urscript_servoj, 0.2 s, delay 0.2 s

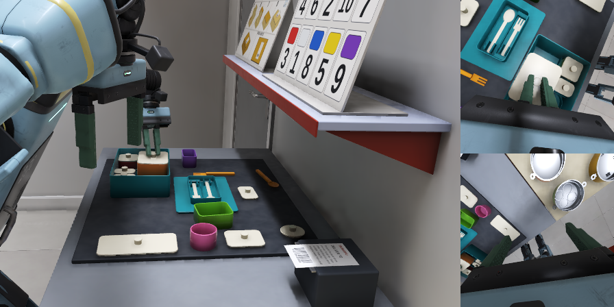R joints 157 73 -86 126 127 -115 89, 311 -332 1140, -1 0 -100, -45 -90 1, 110. L joints 97 81 -66 138 102 -67 -21, 360 236 954, 11 -49 -86, -97 -25 2, 15. Torso joints 392. Base. Camera 375 -954 1330, 16 94 -30, 99 -15 5
servoj([2.7436, 1.2697, -1.5058, 2.2065, 2.2095, -2.0040, 1.5497]) # right
rq_move(0) # right
servoj([1.6999, 1.4210, -1.1469, 2.4167, 1.7833, -1.1623, -0.3591]) # left
rq_move(221) # left
set_torso([0.392])
set_base([0.000, 0.000, 0.0000])

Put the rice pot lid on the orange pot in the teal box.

servoj([1.6261, 1.4223, -1.1897, 2.4145, 1.6979, -1.0943, -0.3796]) # left
rq_move(255) # left
set_base([0.000, 0.000, -0.0001])
